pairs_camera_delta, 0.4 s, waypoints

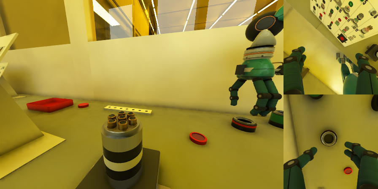R 348 38 319, -1 98 20, -13 20 -97, 71, tips 0 -45 145, 12 44 147, -12 44 147. L -404 -115 -18, -10 90 43, 92 -9 39, 126, tips 0 75 145, 12 -74 147, -12 -74 147. Base. Camera 191, 0 -98 -22

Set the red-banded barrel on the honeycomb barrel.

R: position x=+16 y=+3 z=+7 rotation rx=+0.2 ry=+0.2 rz=-0.2 grip=+1 thumb thumb_x=+0 thumb_y=+0 thumb_z=+1 index index_x=+0 index_y=+0 index_z=+0 middle middle_x=+0 middle_y=+0 middle_z=+0 | L: position x=+0 y=+0 z=+1 rotation rx=-0.5 ry=+0.0 rz=-0.1 | base forward=+0 left=+0 turn_left=+0.0
